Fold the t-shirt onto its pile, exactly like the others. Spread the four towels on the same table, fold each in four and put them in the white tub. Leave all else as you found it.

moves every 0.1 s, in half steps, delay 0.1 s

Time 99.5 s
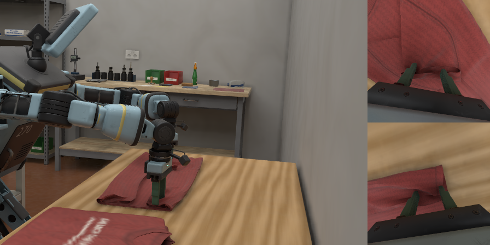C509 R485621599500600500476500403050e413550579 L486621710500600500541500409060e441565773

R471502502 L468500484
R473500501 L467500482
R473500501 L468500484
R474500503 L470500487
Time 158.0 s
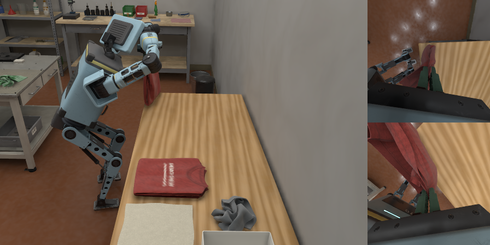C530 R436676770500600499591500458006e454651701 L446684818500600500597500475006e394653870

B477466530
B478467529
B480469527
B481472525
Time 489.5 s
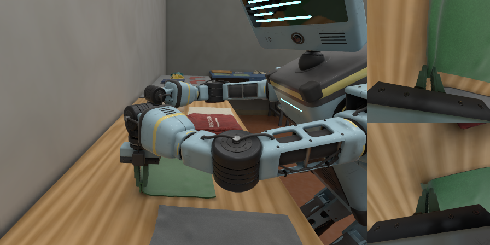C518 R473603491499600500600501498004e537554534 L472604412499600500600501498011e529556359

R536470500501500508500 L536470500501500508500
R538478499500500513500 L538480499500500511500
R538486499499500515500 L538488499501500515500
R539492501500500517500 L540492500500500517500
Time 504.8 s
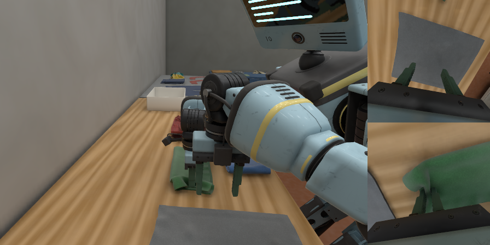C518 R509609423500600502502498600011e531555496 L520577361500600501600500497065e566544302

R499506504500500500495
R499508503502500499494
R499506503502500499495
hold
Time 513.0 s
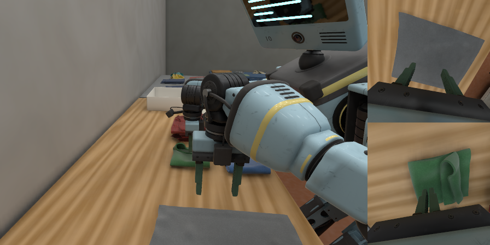C518 R510598464500600506501494600005e536552532 L520577362500600501600500497065e566543302

R499532504
R501532502
R500526500
R500516500
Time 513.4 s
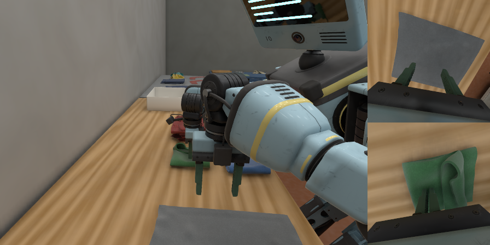C518 R510605464500600507502493600005e537556532 L520577361500600501600500497065e566543302

R500508500
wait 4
R500502500
hold
hold
R500500511504500499525
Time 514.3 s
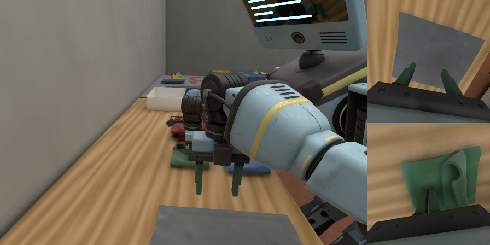C518 R510607464500600507502493600005e538557533 L520577361500600501600500497065e566543302

R499500522508500497500
R500500517
hold
hold
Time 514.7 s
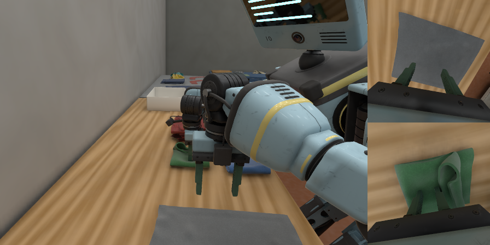C518 R510607467501600510502490600030e538556533 L520577362500600501600500497065e566543302

hold
hold
hold
R501502504500500500530
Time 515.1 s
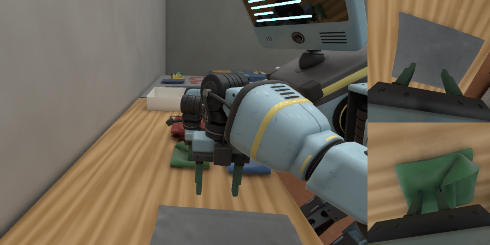C518 R510607467501600510502490600030e538556533 L520577361500600501600500497065e566543302

R502500516501500502500
R501498525499500503500
R501500519
hold
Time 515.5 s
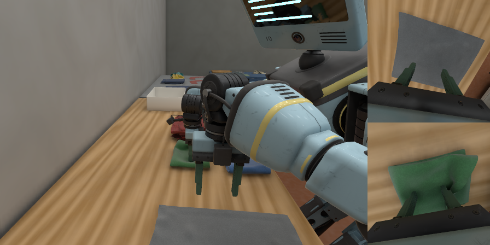C518 R510606470500600509502491600060e539556536 L520577362500600501600500497065e566543302

hold
hold
hold
R498500513497502499525
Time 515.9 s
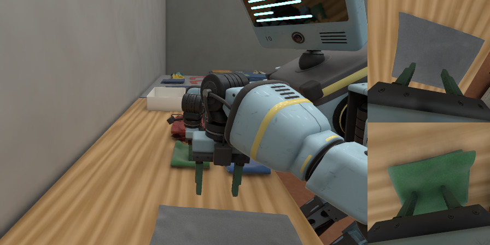C518 R510606471500600509502491600060e540556537 L520577361500600501600500497065e566543302

R497500522
R500500517498500501500
hold
hold
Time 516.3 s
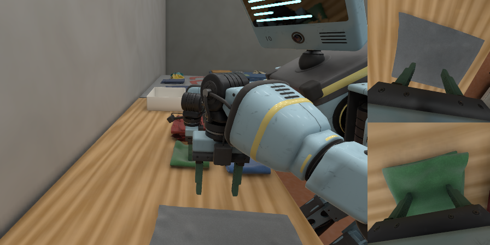C518 R510606475500600507502493600085e542556541 L520577362500600501600500497065e566543302

hold
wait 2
R500480500499502498500 L495500504
R500460500497506499500 L489500510497498499500
R498454501496514501500 L485500516
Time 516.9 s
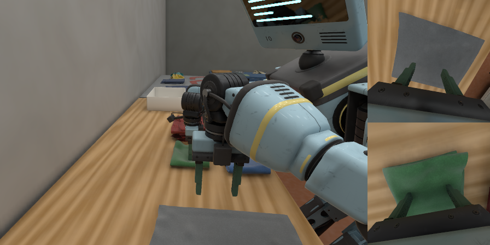C518 R510604474501600507503493600085e541555541 L520577362500600501600500497065e566544303

R497460503498520501500 L480500522
R493468505498526501500 L475504530
R491476505498530501500 L474508535e467496525
R493486505498520501500 L483506523
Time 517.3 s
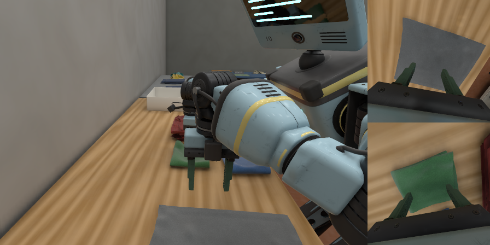C518 R509596475501600505517495598085e541552542 L515577367500600500600500498065e559544307

hold
R502500499500502500500
hold
hold
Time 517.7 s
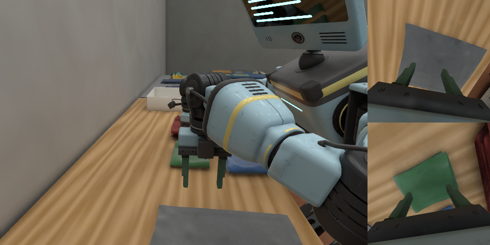C518 R509594476501600504527496596085e542551542 L513578370500600499600500498065e557543309

R492494507498514501468 L486506520500500500488
R485488512498530501500 L472512540
R478486516498538501500 L467516550
R476488517498538501500 L469518550
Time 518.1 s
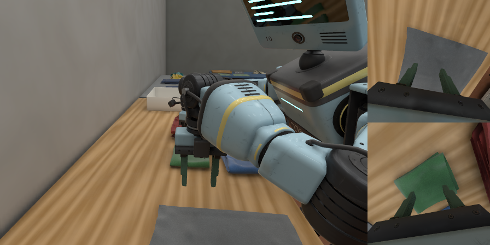C518 R507592477501600503538497593061e542551543 L510579374500600500600500498053e553544313

R478490516498536501500 L468518548
R478492516498536501500 L468516548
R478494515498538501500 L470514547
R477496513498538501500 L471512543
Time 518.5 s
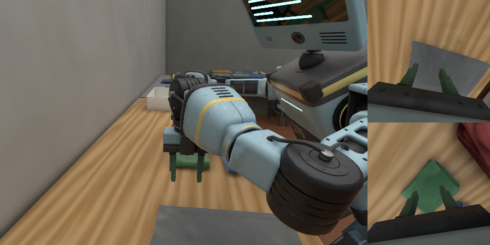C518 R502590481501600501562499578053e542550544 L503583385501600499600499498053e544546322

R479496512499536503500 L474510539e476498534
R481496511501536502500 L473510537e478498533
R481498511500538500500 L473508537e480500533
R481498511500538500500 L473508537
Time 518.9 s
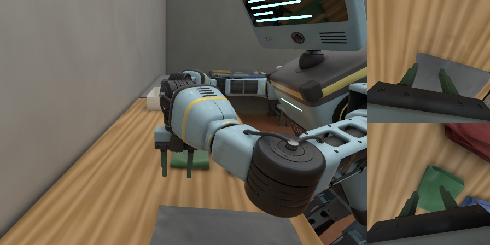C518 R497589483500600500582500557053e543550544 L497586394500600499600499498053e538546331

R481498511500536500500 L475508537
R480498509500536500500 L477508536
R480498509500536500500 L476508534
R478498510500536500500e497490497 L476508532
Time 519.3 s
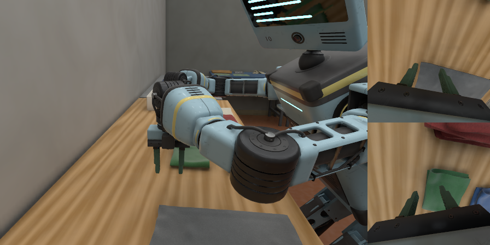C518 R493589486501600500595500531053e542549543 L492588402501600499600499498053e534547339

R480498509501534502500 L479506529
R484498508501530502500 L482504526
R488500507500522500500 L486504520
R489500504500516500500 L490504514
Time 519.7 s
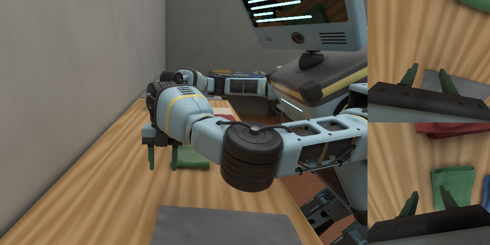C518 R489588488500600500600500506053e541548543 L487589409501600499600499498053e531547347

R494500502500508500500
L499500503
hold
hold
R500500500 L500498500
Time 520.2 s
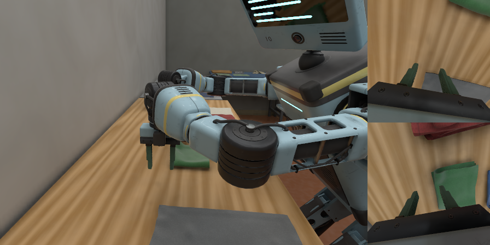C518 R487588489500600500600500498053e541548542 L486590411500600499600500498053e530547349

R500488500e501496497 L500486500e501508504
R499468498e502482495 L500468500501500502500e504512511
R499456498501500502500e504468494 L500456500e506506517
R500452500e504464494 L499452498e508496521
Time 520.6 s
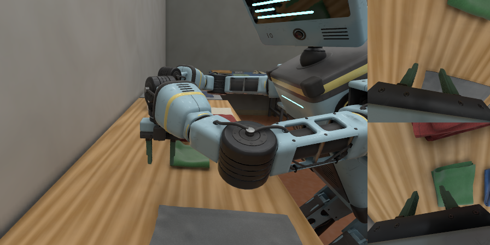C518 R487583488500600499600500498053e541546542 L486584411499600500600501498053e530548350

R501458502e504464494 L500458500e508490521
R500472500e507468495 L500474500e509492520
R500492500499500498500 Le509508518
R500504500 L500504500
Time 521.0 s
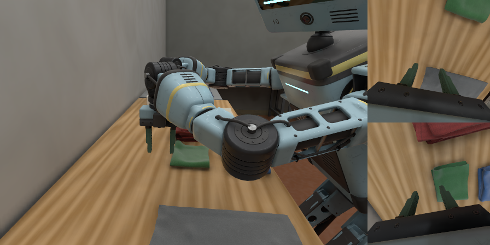C518 R487575488499600500600501498053e542538540 L486576411500600500600500498053e532547354

R502506499 L500506500499500498500
hold
hold
hold
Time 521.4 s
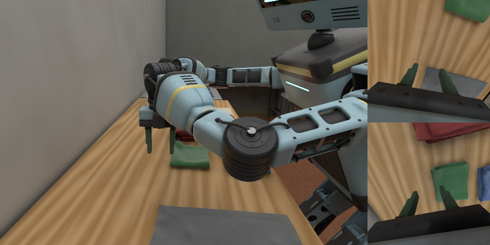C518 R487576488500600499600500498053e543538540 L486577411500600500600500498053e533548356

hold
B499498500
B499495500
B499493500
B498492500
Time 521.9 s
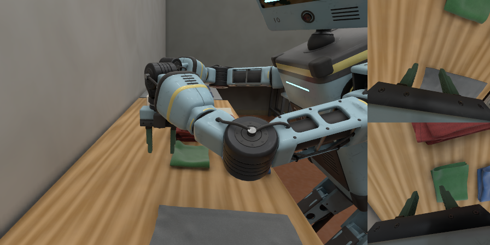C518 R488576490500600500600500498053e543538541 L486577412500600500600500498053e533548357

B497490500
B497488500
B497487500
B497485500
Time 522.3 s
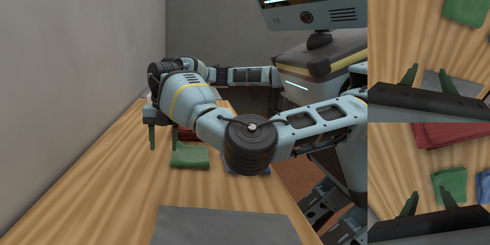C518 R489576494500600500600500498053e544538545 L488577417500600500600500498053e534548361

B496483500
B495481500
B495480500
B495478500
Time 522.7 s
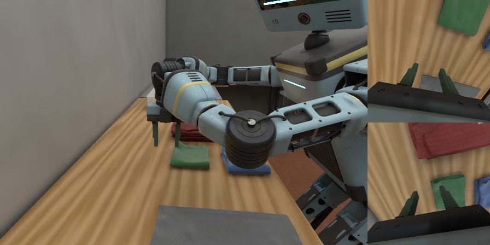C518 R491576502500600500600500498053e546538553 L490577425500600500600500498053e536548368

B495477500
B494475501
B493473501
B493472500
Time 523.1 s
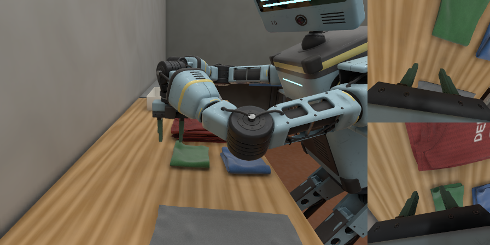C518 R494576512500600500600500499053e549538563 L492577435500600500600500499053e539548378

B493471500
B493470500
B493468500
B492467500
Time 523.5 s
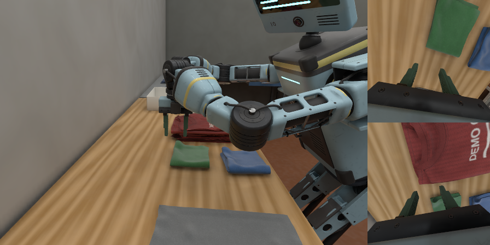C518 R497576526500600500600500499053e552538576 L496577448500600500600500498053e543548391

B492466500
B492465500
B492465500
B491464500
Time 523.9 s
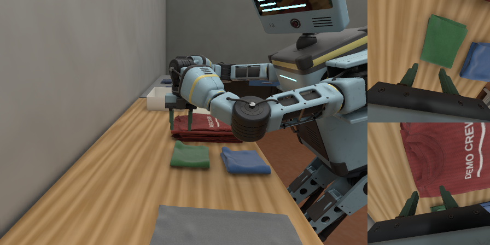C518 R501576541500600499600500499053e556538591 L500577463500600500600500499053e546548406

B491463500
B491462501
B491461501
B490460500
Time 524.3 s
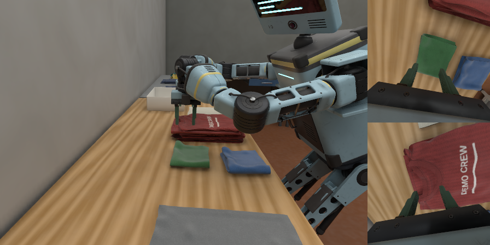C518 R506576557500600499600500499053e560538607 L504577480500600500600500499053e551548423

B490461500
B491461500
B491460500
B491460500
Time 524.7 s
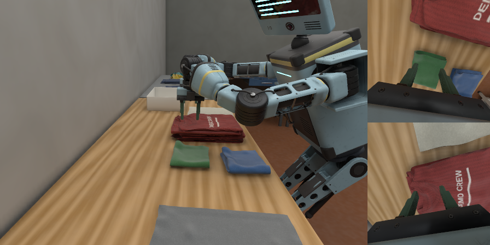C518 R510576575500600500600500499053e565538624 L509577497500600500600500499053e555548440

B490460500
B490460500
B490460501
B491460501
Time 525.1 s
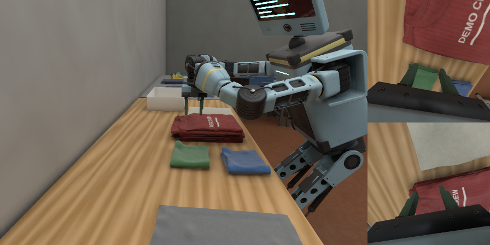C518 R515576592500600499600500499053e569538642 L514577515500600500600500499053e560548458

B491461500
B491462500
B491462500
B491462500
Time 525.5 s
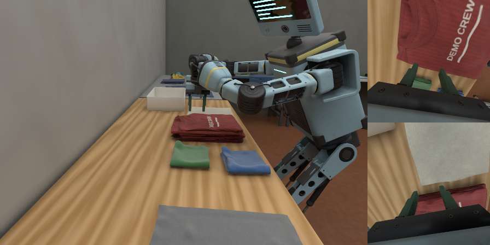C518 R519576610500600499600500499053e574538659 L518577532500600500600500499053e565548475

B491463500
B491464500
B491464500
B492465501
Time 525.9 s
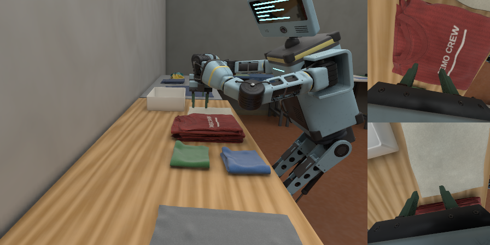C518 R523576626500600499600500499053e578538676 L522577548500600500600500499053e569548491

B492466501
B492468500
B493469500
B493470500
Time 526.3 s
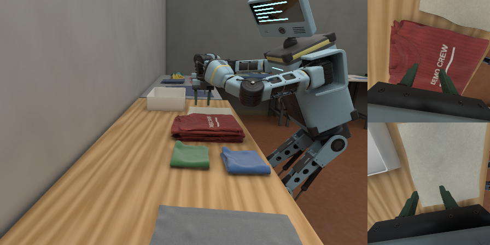C518 R527576641500600499600500499053e582538691 L526577563500600500600500499053e573548506

B493471500
B493473500
B494474500
B494475500
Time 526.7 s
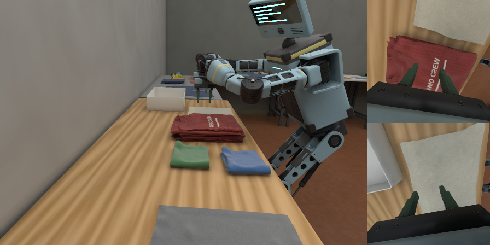C518 R530576653500600499600500499053e585538704 L529577576500600500600500499053e576548519

B495477500
B495479500
B495480500
B496482500
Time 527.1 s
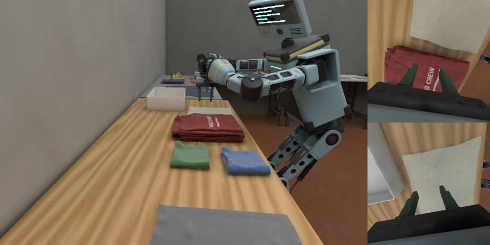C518 R533576663500600499600500499053e587538714 L532577586500600500600500499053e579548530

B496484500
B496486500
B497487501
B498489501
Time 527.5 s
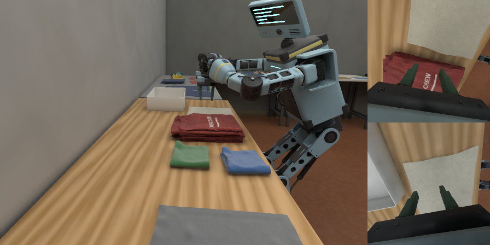C518 R535576670500600499600500499053e589538721 L534577592500600500600500499053e581548537

B498491500
B498493499
B499494500
B499496500
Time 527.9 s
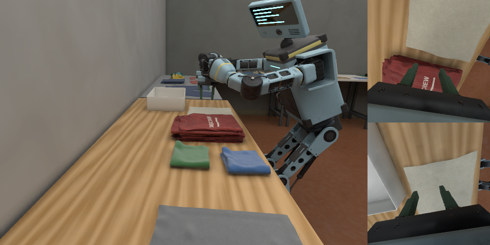C518 R536576674500600499600500499053e590538725 L535577596500600500600500499053e582548541

hold
hold
hold
hold
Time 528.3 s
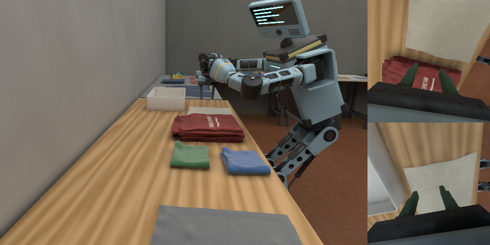C518 R536576674500600499600500499053e591538726 L535577597500600500600500499053e582548542

hold
R491508510 L489508506e497490503
R481518518 L479520512e495482508
R475530524 L470528517e492476514
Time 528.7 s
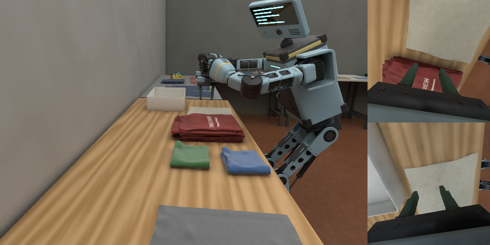C518 R534577676500600499600500499053e591538726 L533578598500600500600500499053e582547542

R470538528 L466536519e491484522
R467544527 L464542517e494498530
R468548524 L464546517
R471552521 L464550513
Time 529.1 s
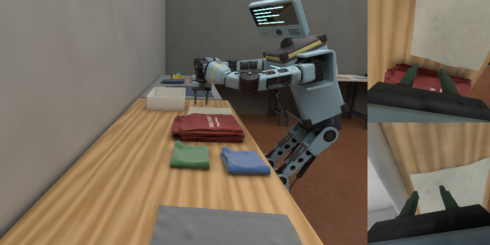C518 R528586681500600499600500499053e591541726 L526587602501600499600499499053e580544548

R474552516503502501500 L467554508501502502500
R479552512 L472552504
R484546508 L478548504
R489538506 L484538502
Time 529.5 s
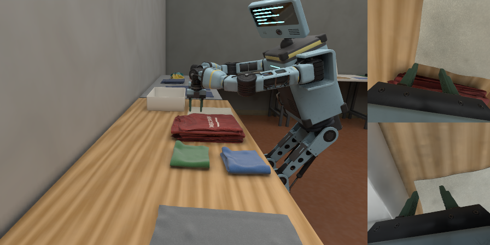C518 R522597685500600500600500498053e590545722 L519598603500600500600500498053e580547555

R492528503 L489526500
R496514499 L496514499
hold
hold
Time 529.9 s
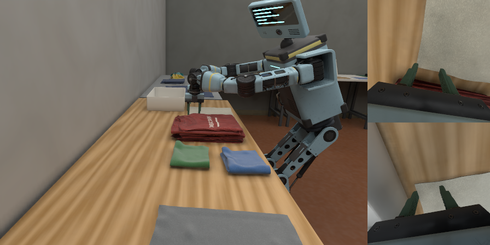C518 R521602685500600500600500498053e589547721 L517603604500600500600500498053e580549559

hold
R499508498 L500508500
R499518496 L502518499
R500526494499500498500 L504528499501498497500
R501530491 L502530499
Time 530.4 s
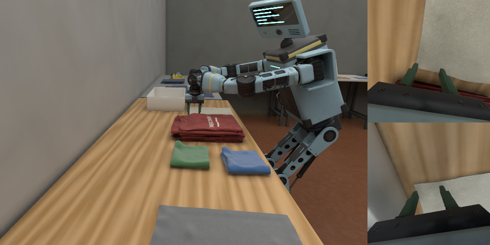C518 R521604685500600500600500498053e589548720 L518605604500600500600500498053e580550559

R502528493 L503526501
R501518496 L503518501
R499508498 L502508499499500498500
L500502500
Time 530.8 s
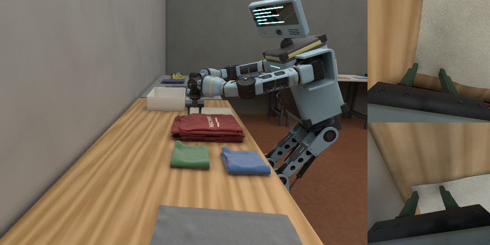C518 R521609683501600500600499498053e589550718 L518611604501600500600499499053e581552560

L500500500500500500500
hold
hold
hold
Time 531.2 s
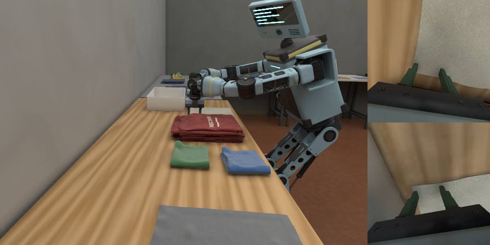C518 R521610683501600500600499498053e589550718 L518611603502600500600498499053e581552560

R502504499 L498504501
L498506501
R500506500 L500506500
L500506500
L500506500
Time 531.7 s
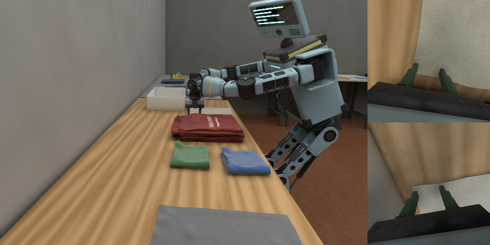C518 R521610683500600500600500498053e589550718 L518612604501600500600499499053e581552560

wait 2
R504506499499498498490 L503506501500500500490
R510506498499498498490 L509508501499500498490
R511506500499500498492 L511508500499500498490
R507506502 L508506497499500498497
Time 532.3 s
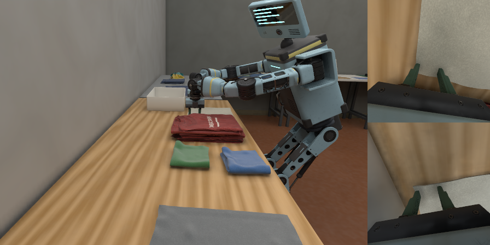C518 R522610683501600500600499499043e590550719 L519612604501600500600499499043e581553560

hold
L502508499
R503506501
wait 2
R504506501500500500490 L506506498500500500490
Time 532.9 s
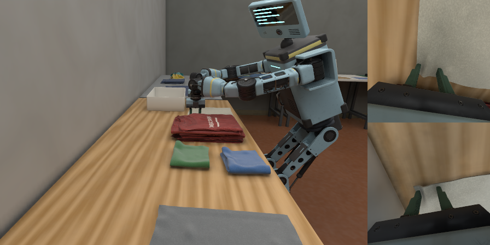C518 R522610683501600499600499499039e590551719 L520612604502600500600498499040e581553559

R511506500500500500490 L510508498500500500490
R513506502501500497490 L511508500499500498494
R507506502501500497497 L508508499
hold
